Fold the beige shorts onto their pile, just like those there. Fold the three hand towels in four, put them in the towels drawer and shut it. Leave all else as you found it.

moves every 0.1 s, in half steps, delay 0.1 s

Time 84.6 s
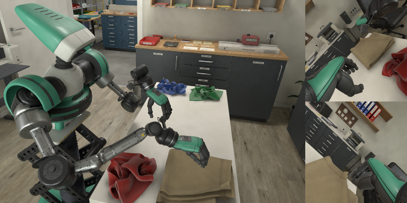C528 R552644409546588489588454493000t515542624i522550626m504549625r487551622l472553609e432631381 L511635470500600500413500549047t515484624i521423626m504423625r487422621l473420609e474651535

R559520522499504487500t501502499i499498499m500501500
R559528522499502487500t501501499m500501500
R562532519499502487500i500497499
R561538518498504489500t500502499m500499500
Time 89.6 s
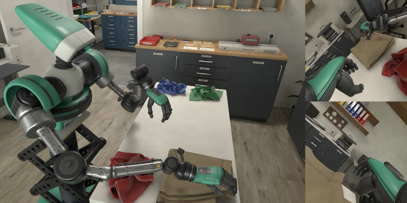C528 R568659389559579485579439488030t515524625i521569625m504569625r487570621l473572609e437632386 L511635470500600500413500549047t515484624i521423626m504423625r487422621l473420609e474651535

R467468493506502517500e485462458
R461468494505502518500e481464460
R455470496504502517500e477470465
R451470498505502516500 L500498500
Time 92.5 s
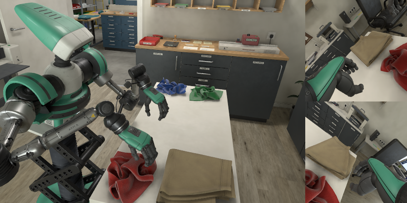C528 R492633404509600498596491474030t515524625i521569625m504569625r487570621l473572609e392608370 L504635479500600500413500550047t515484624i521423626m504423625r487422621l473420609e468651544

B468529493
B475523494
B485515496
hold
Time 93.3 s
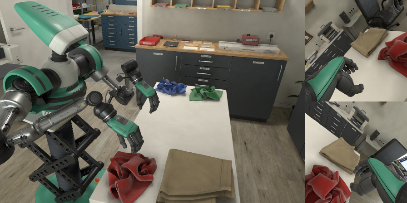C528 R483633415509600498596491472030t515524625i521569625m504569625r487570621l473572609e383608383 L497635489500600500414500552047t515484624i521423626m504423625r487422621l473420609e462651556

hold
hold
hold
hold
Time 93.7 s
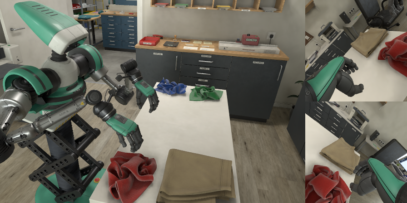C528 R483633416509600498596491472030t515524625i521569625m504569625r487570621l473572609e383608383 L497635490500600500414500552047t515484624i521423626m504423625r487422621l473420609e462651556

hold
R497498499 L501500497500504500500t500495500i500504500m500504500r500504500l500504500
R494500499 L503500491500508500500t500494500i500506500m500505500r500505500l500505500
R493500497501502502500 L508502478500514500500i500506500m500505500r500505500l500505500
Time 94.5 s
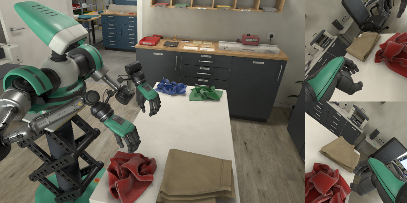C528 R479633415507600498595493471030t515524625i521569625m504569625r487570621l473572609e380607382 L500637481501600500429501570028t516474624i521432625m504430625r487430621l473428609e464648555

R482502497502502503500 L515518457501536497500t500495499i500503499m500502500e515486505
R481504500502502503500 L513524458499536498500t499505502i500497501m500500501e507492496
R481504500500502504500 L511524457499536498500t499503501
R482504502500502504500 L511526457498536497500
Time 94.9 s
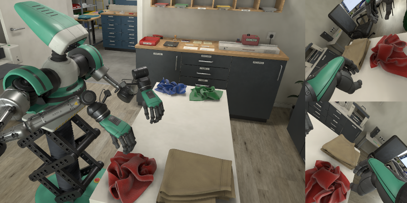C528 R476633415504600499595496470030t515524625i521569625m504569625r487570621l473572609e377606382 L503642472502600500450501587029t515474624i521431625m504431625r487430621l473428609e466646554

R481504503500502504500 L509528459500536496500
R481504503502502503500 L507532460501536497500t500501500e509488492
R482504505502502503500 L506532461499534498500e515482497
R482504505 L505532463499534498500e513484494
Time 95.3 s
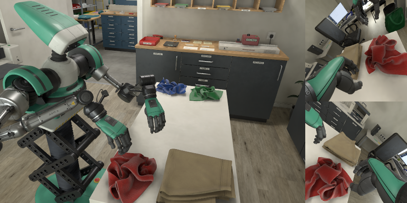C528 R471635415501600500595499468030t515524625i521569625m504569625r487570621l473572609e374605382 L505648463504600500475501597030t515475624i521431626m504431626r487430621l473428609e468643552

R480504506499504503500 L503534465499536498500e512482490
R480506506501508502500 L502538463499534498500e511480488
R479510509501514502500 L503542465501532497500e507484481
R479514511500516500500 L500550467502530499500
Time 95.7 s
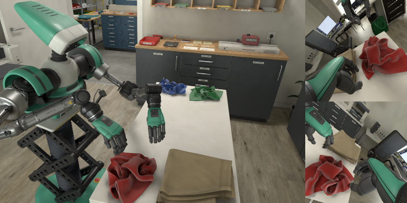C528 R467636417500600500593500462030t515524625i521569625m504569625r487570621l473572609e372604382 L506657455505600499500501600030t515476624i521431626m504431626r487430621l473428609e470639549

R478516514500514500500 L500554467500530500500
R481516512500514500500 L500550471500528500500
R486512511500512500500 L499542477502522499500
R489508509500508500500 L499530484500514500500
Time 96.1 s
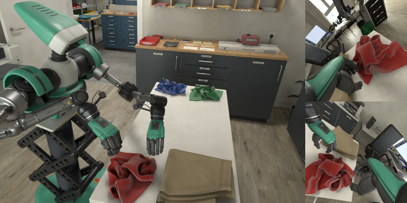C528 R463639419501600500588499453030t515524625i521569625m504569625r487570621l473572609e371605382 L506668449505600499520500598030t515476624i521431626m504431626r487430621l473428609e469638542

R493506507501504502500 L499518491500510500500
L498508497
hold
hold
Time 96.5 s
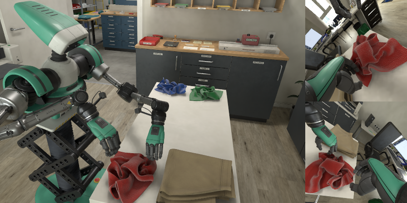C528 R462640420500600500587500451030t515524625i521569625m504569625r487570621l473572609e372605382 L505670447505600499525500597030t515476624i521431626m504431626r487430621l473428609e469638540

hold
L501506502
L501516502
L500524500
L500526500
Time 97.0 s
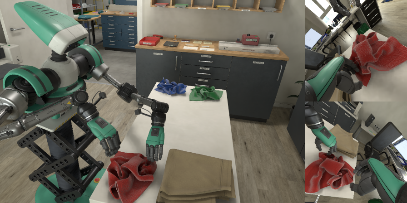C528 R462640420500600500587500451030t515524625i521569625m504569625r487570621l473572609e372605382 L505673448505600499525500597030t515476624i521431626m504431626r487430621l473428609e468639540

L500528500
L501528502
L500524500
L500518500
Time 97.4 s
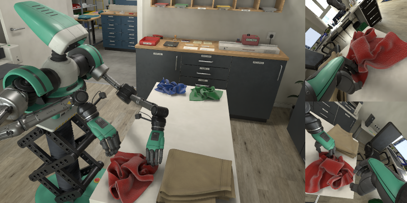C528 R462640420500600500587500451030t515524625i521569625m504569625r487570621l473572609e372605382 L506679448505600499525500597030t515476624i521431626m504431626r487430621l473428609e467640540

L500510500
hold
hold
hold
Lt500494500i500505500m500505500r500505500l500505500
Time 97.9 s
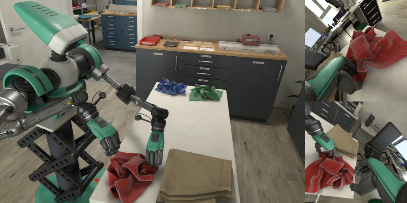C528 R462640420500600500587500451030t515524625i521569625m504569625r487570621l473572609e372605382 L506680448505600498525500597030t515476624i521431625m504431625r487430621l473428609e467641540

hold
Li500506500m500505500r500505500l500505500
Lt500495500i500506500m500505500r500505500l500505500
Lt500495500i500506500m500505500r500505500l500505500
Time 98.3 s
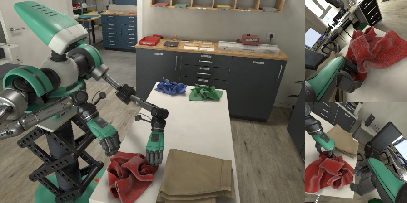C528 R462640420500600500587500451030t515524625i521569625m504569625r487570621l473572609e372605382 L506680447505600498525500597018t515470625i521437626m504437625r487436621l472434609e467641540

Lt500495500i500506500m500505500r500505500l500505500
Lt501495500i500506500m500505500r500505500l500505500
Lt501494500i500506500m500505500r500505500l500505500
Lt500494500i500507500m500505500r500505500l500505500
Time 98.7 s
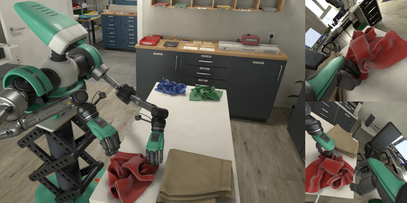C528 R462640420500600500587500451030t515524625i521569625m504569625r487570621l473572609e372605382 L506680447505600498525501597006t515465625i521444626m504444625r487443622l472441609e467641540

Lt500494500i500507499m500505500r500505500l500505500
Lt500493499i500508498m500506500r500505500l500505500
Lt500492499i500504499m500506500r500505500l500505500
Lt500495498m500504499r500505500l500505500
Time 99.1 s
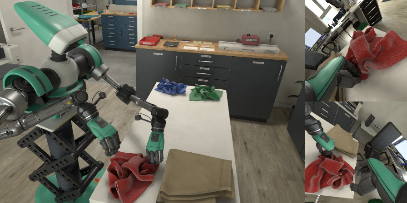C528 R462640420500600500587500451030t515524625i521569625m504569625r487570621l473572609e372605382 L506679447505600498525500597000t515463626i522447626m504448626r487449622l472447609e467641540

Lt501482494i499511496m501504497
Lt503470487i498517493m501508495
Lt505461481i497522490m501510494
hold
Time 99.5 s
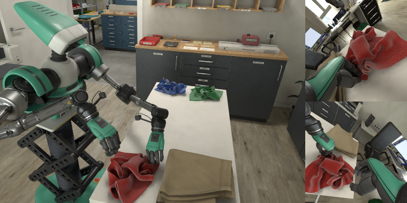C528 R462640420500600500587500451030t515524625i521569625m504569625r487570621l473572609e372605382 L506680447505600498525500597000t514461625i522450626m504449626r487453622l472451609e467641540

L501506502i496519491
hold
Li497520491
hold
L501504502
Lt506464482
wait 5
L501496502
L502486503
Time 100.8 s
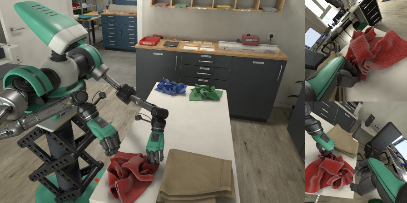C528 R462640420500600500587500451030t515524625i521569625m504569625r487570621l473572609e372605382 L506679448505600499525500597000t513461625i521449626m504449626r487453622l472451609e467640540

L504470507500498500500
L506456510
L507450515499496498500
L508452516500496500500
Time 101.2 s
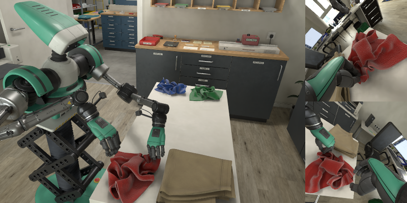C528 R462640420500600500587500451030t515524625i521569625m504569625r487570621l473572609e372605382 L507671450505600498523500597000t513461625i521449626m504449626r487453622l472451609e469639542

L509460518500496500500
L511466521500494500500
L515472526500490500500
L517476530500488500500
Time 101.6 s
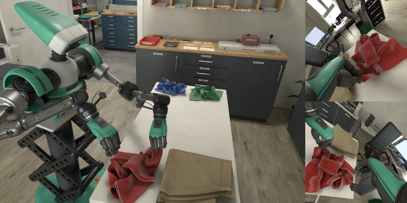C528 R462640420500600500587500451030t515524625i521569625m504569625r487570621l473572609e372605382 L509664454506600499518500598000t513461625i521449626m504449626r487453622l472451609e471638545

L517480534498488501500
L519480537498488501500
L523482543501486502500
L525486546501486502500
